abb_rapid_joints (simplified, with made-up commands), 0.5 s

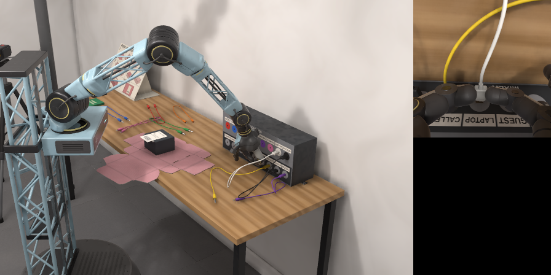R joints 18 53 27 95 -19 20 -113, 848 80 58, 28 24 -93, -59 80 3, 10, tips 0 -19 159, 30 92 177, 0 14 161, -30 93 177. Torso joints 538. Base. Camera 611 -1929 1112, 1 91 -42, 100 -1 0
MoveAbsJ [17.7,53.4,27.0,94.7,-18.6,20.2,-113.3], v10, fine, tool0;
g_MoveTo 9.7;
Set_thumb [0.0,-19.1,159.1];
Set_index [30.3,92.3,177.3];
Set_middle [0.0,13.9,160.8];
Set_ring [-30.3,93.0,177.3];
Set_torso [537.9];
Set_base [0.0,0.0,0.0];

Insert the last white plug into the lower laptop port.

MoveAbsJ [17.1,53.4,26.0,96.3,-19.7,15.1,-113.2], v20, fine, tool0;
g_MoveTo 0.0;
Set_thumb [0.0,-8.2,151.5];
Set_index [30.3,94.2,176.7];
Set_middle [0.0,-1.5,151.6];
Set_base [0.1,0.0,0.0];
